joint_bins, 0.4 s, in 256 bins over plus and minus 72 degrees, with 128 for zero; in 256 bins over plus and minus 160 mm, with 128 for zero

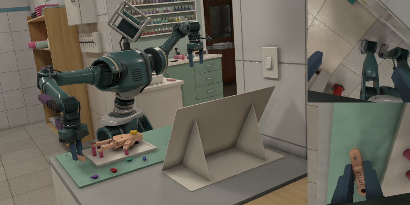R joints 65 105 -81 86 -82 76 -17, 262 -650 53, 0 0 -100, 5 100 0, 16. L joints -9 120 36 124 -51 92 -133, 307 281 278, 0 0 -100, 0 -100 0, 110. Torso joints 388. Base. Camera 1290 -1471 529, -59 78 -22, 81 58 -11

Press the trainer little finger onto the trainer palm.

133 140 138 163 126 139 116 1 128 128 128 128 128 128 128 255 128 128 128 128
